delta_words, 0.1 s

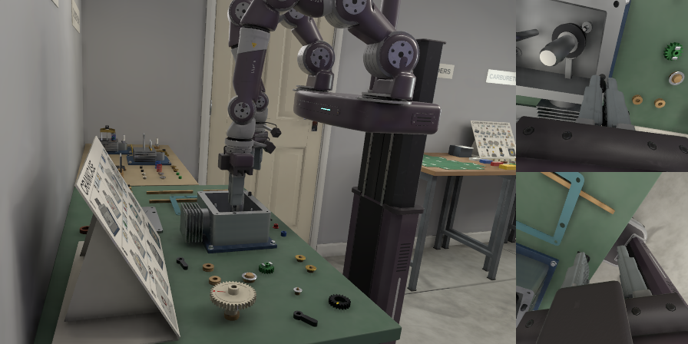R 7 295 1330, 1 100 0, 50 0 86, 40. L -33 297 955, 0 100 0, 35 0 -94, 8. Base. Camera 426, 2 23 97, 100 -8 0

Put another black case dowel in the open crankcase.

R right 1 L right 1 down 2 tipaway 0 close 8 B500500500
